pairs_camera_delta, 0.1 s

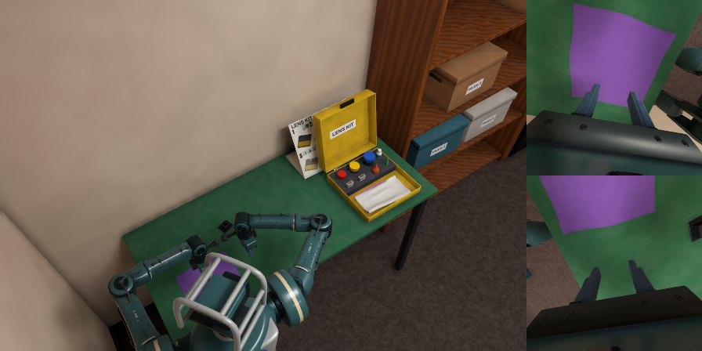R -66 311 1868, 7 64 77, -50 -64 58, 50. L -240 397 1813, 6 65 76, 50 64 -58, 50. Base. Camera 1764, -7 -64 -77

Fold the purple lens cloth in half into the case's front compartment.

R: position x=-1 y=+3 z=+1 | L: position x=-1 y=+3 z=+1 rotation rx=+0.0 ry=+0.0 rz=+0.0 | base forward=+0 left=+0 turn_left=+0.0
